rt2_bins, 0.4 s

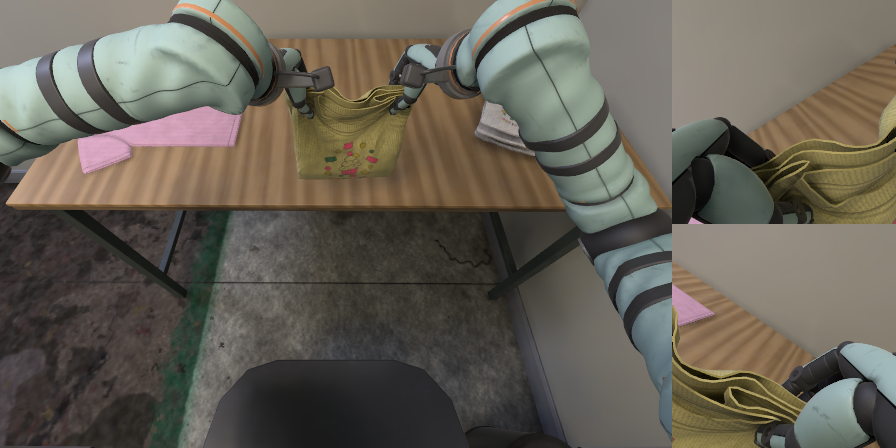R 508 -86 271, 15 32 -94, 98 5 17, 3, tips 13 30 104, 20 46 105, 3 46 105. L 502 39 271, 18 -30 -94, -98 -5 -17, 2, tips 13 -29 105, 18 -43 106, 2 -45 104. Base. Head 0 52. Camera 130 0 558, 52 0 -86, 0 -100 0

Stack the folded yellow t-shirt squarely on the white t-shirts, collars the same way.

0 126 129 129 128 128 128 255 128 128 128 128 128 128 128 128 128 126 129 129 128 128 128 255 128 128 128 128 128 128 128 128 128 165 125 114 128 128
